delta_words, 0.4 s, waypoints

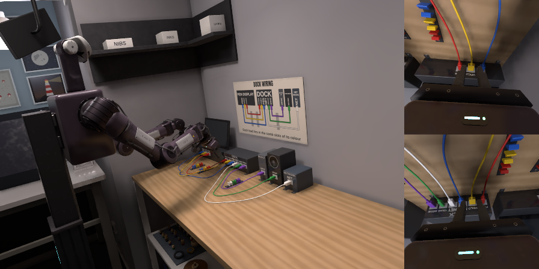R 27 469 1468, 44 86 26, -50 0 87, 26. L -108 466 1700, 40 88 24, -50 -1 87, 26. Base. Camera 554, -3 22 98, 99 15 0

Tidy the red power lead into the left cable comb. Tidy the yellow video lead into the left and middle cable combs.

R left 26 up 11 near 15 tipaway 0 L left 26 up 10 near 15 tipaway 0
